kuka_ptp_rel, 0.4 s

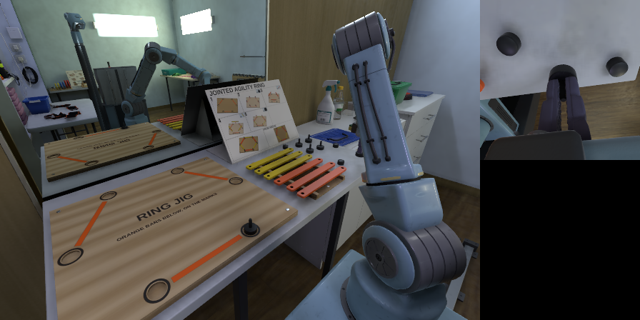R joints 25 33 -46 102 10 67 -103, 329 -414 57, 1 1 -100, 4 -100 -1, 6. Torso joints 412. Base. Camera 25 400 399, 70 -56 -44, -63 -77 -3

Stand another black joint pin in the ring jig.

PTP_REL {A1 -13.61, A2 -9.49, A3 -5.94, A4 9.69, A5 -4.56, A6 -2.23, A7 9.12}
GRIP(0.4)
